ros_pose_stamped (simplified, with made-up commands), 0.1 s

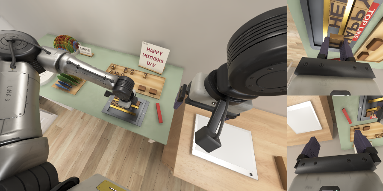R 360 -79 318, 0 0 -100, 0 100 0, 94. L 389 172 68, 0 0 -100, 100 1 0, 31. Camera 220 23 569, 44 17 -88, 36 -93 0
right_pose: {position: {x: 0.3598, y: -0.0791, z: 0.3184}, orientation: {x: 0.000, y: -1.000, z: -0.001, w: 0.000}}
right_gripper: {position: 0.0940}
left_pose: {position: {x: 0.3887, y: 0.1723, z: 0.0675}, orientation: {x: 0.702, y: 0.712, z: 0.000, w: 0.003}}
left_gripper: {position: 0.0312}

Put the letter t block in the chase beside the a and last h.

right_pose: {position: {x: 0.3603, y: -0.0794, z: 0.3183}, orientation: {x: 0.000, y: -1.000, z: 0.000, w: 0.000}}
left_pose: {position: {x: 0.3819, y: 0.1761, z: 0.0585}, orientation: {x: 0.702, y: 0.712, z: -0.001, w: 0.001}}
left_gripper: {position: 0.0253}
